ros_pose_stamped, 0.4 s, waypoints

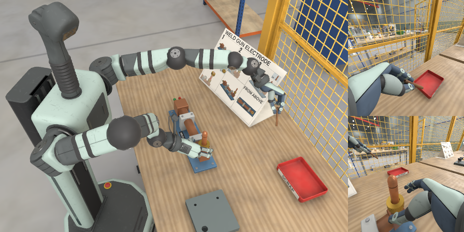R 507 54 990, 36 66 -66, 88 -48 1, 71, tips 12 -2 105, 20 82 105, 5 80 105, -9 34 55. L 770 223 1072, 17 -69 -71, -97 -25 1, 0, tips 12 -33 105, 21 -46 106, 5 -41 105, -8 -35 52. Base. Camera 580 -648 1909, -17 66 -73, 97 23 -2
right_pose: {position: {x: 0.5075, y: 0.0541, z: 0.9903}, orientation: {x: -0.782, y: -0.466, z: -0.358, w: 0.209}}
right_gripper: {position: 0.0705}
right_thumb: {thumb_x: 0.0125, thumb_y: -0.0024, thumb_z: 0.1046}
right_index: {index_x: 0.0197, index_y: 0.0816, index_z: 0.1053}
right_middle: {middle_x: 0.0049, middle_y: 0.0799, middle_z: 0.1048}
right_ring: {ring_x: -0.0086, ring_y: 0.0339, ring_z: 0.0550}
left_pose: {position: {x: 0.7699, y: 0.2234, z: 1.0716}, orientation: {x: 0.733, y: -0.563, z: 0.300, w: 0.238}}
left_gripper: {position: 0.0000}
left_thumb: {thumb_x: 0.0124, thumb_y: -0.0326, thumb_z: 0.1047}
left_index: {index_x: 0.0209, index_y: -0.0462, index_z: 0.1060}
left_middle: {middle_x: 0.0053, middle_y: -0.0412, middle_z: 0.1047}
left_ring: {ring_x: -0.0082, ring_y: -0.0347, ring_z: 0.0519}
base: {forward: 0.0000, left: 0.0000, turn_left: 0.000}

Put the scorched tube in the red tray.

right_pose: {position: {x: 0.4933, y: -0.0126, z: 1.0268}, orientation: {x: -0.782, y: -0.466, z: -0.358, w: 0.210}}
right_gripper: {position: 0.0699}
right_thumb: {thumb_x: 0.0125, thumb_y: -0.0026, thumb_z: 0.1042}
right_index: {index_x: 0.0202, index_y: 0.0806, index_z: 0.1054}
right_middle: {middle_x: 0.0049, middle_y: 0.0802, middle_z: 0.1048}
right_ring: {ring_x: -0.0086, ring_y: 0.0340, ring_z: 0.0553}
left_pose: {position: {x: 0.7698, y: 0.2230, z: 1.0712}, orientation: {x: 0.733, y: -0.563, z: 0.299, w: 0.238}}
left_thumb: {thumb_x: 0.0146, thumb_y: -0.0378, thumb_z: 0.1031}
left_index: {index_x: 0.0195, index_y: -0.0413, index_z: 0.1043}
left_middle: {middle_x: 0.0052, middle_y: -0.0404, middle_z: 0.1044}
left_ring: {ring_x: -0.0082, ring_y: -0.0343, ring_z: 0.0522}
base: {forward: -0.0001, left: 0.0000, turn_left: 0.000}
